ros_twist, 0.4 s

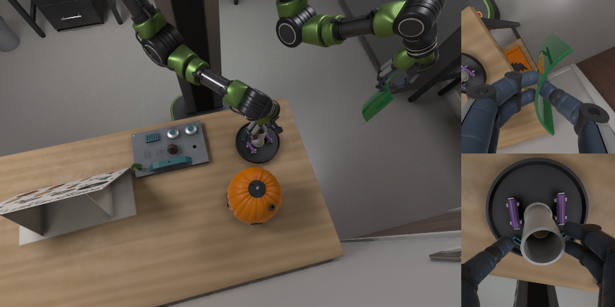R 463 168 118, 4 -4 -100, 36 -93 5, 54, tips 0 -36 145, 12 35 146, -12 35 146. L 503 517 335, -3 -4 -100, 54 84 -5, 0, tips 0 7 146, 12 -7 146, -12 -7 146. Base. Camera 840 -45 959, -35 9 -93, 23 97 1

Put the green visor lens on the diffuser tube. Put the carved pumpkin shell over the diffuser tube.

right_twist: {linear: {x: 0.078, y: -0.111, z: 0.081}, angular: {x: -0.10, y: -0.22, z: 0.41}}
right_gripper: {position: 0.055}
right_thumb: {thumb_x: 0.000, thumb_y: 0.000, thumb_z: 0.000}
right_index: {index_x: 0.000, index_y: 0.000, index_z: 0.000}
right_middle: {middle_x: 0.000, middle_y: 0.000, middle_z: 0.000}
left_twist: {linear: {x: -0.076, y: -0.210, z: -0.064}, angular: {x: -0.02, y: 0.08, z: -0.40}}
left_gripper: {position: 0.000}
left_thumb: {thumb_x: 0.000, thumb_y: 0.000, thumb_z: 0.000}
left_index: {index_x: 0.000, index_y: 0.000, index_z: 0.000}
left_middle: {middle_x: 0.000, middle_y: 0.000, middle_z: 0.000}
cmd_vel: {linear: {x: 0.000, y: 0.000}, angular: {z: 0.000}}
